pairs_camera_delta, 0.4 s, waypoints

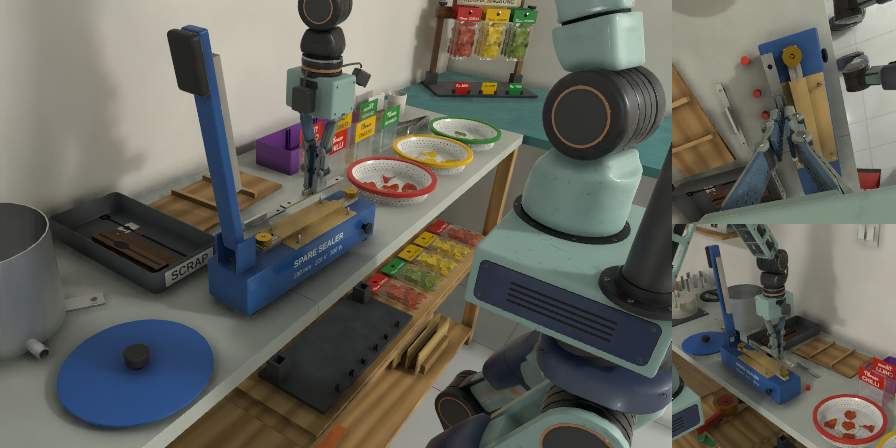R -36 -77 951, -7 87 49, 79 35 -50, 5. Base. Camera 1307, 7 -87 -49

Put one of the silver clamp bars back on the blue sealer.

position x=+18 y=+28 z=-45 rotation rx=-0.4 ry=+0.1 rz=-0.2 grip=-5 | base forward=+0 left=+0 turn_left=+0.0
